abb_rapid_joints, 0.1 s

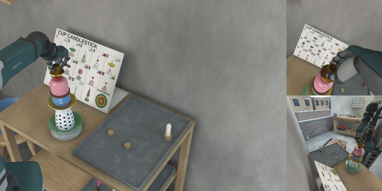R joints -70 -7 107 39 28, 198 466 349, -23 21 -95, 67 74 1, 21, tips 16 31 124, 24 66 125, 6 67 124. Torso joints 501. Base. Camera 422 -650 1121, 8 76 -64, 100 -9 3
MoveAbsJ [-70.0,-7.2,107.2,39.1,28.4], vmax, fine, tool0;
g_MoveTo 20.9;
Set_thumb [16.1,30.6,123.6];
Set_index [24.0,66.4,124.8];
Set_middle [6.1,66.6,124.0];
Set_torso [501.1];
Set_base [0.0,0.0,0.0];

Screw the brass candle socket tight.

MoveAbsJ [-70.0,-7.2,108.0,38.3,29.8], vmax, fine, tool0;
g_MoveTo 5.4;
Set_thumb [19.3,60.3,110.6];
Set_index [21.4,51.6,119.8];
Set_middle [5.8,51.3,118.7];
Set_base [0.1,0.0,0.0];
